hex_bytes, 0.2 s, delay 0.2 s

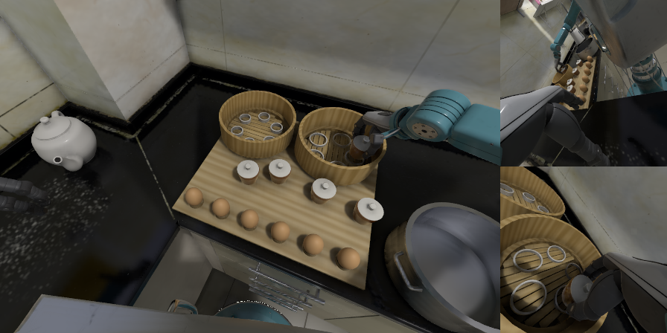R 306 458 400, 1 100 0, -6 0 100, 50, tips 15 15 124, 21 79 126, 4 79 125. L -391 323 138, 0 100 1, -97 0 -26, 96, tips 15 12 123, 21 -106 124, 4 -106 125. Base. Head 6 54. Camera 534, 0 81 58, 100 0 0

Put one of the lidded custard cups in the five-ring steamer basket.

8127FC874800800800A2B800800800800800800800800800800800800800800800000800800800800800800800800800800800800800800
